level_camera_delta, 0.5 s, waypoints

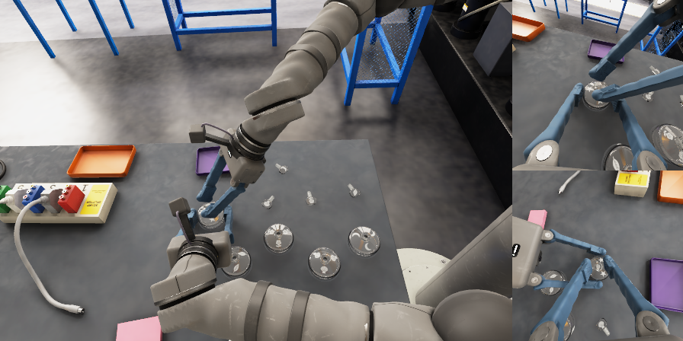R -135 521 332, -57 80 -20, -34 0 94, 24. L -136 556 324, -6 57 82, 100 0 8, 58. Camera 581, -6 78 62, 100 7 0

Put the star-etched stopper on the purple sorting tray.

R500500500500500500476 L500500499500501500490
